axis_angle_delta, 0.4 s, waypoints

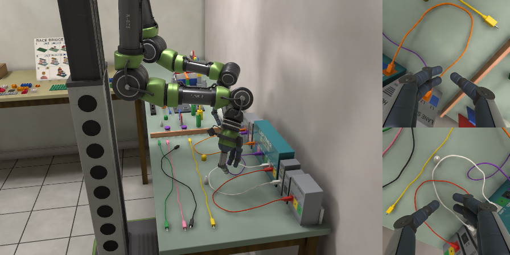R 339 -290 888, 8 13 -99, 69 71 15, 25, tips 0 -22 146, 12 21 147, -12 20 146. L 402 85 868, 4 -15 -99, -47 87 -15, 15, tips 0 16 146, 12 -16 146, -12 -15 147. Base. Camera 70 -1223 1508, 13 89 -44, 99 -16 -2

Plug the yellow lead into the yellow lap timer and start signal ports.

right position: -4.5 -6.2 -1.0; rotation: -0.17 0.17 -0.97 18.3; gripper: 2.4; thumb: 0.0 0.1 0.0; index: 0.0 0.0 0.0; middle: 0.0 0.0 0.0
left position: -7.6 0.5 0.2; rotation: -0.12 -0.13 0.99 31.1; gripper: 1.5; thumb: 0.0 0.0 0.0; index: 0.0 0.0 0.0; middle: 0.0 0.0 0.0
base: 0.0 0.0 0.0
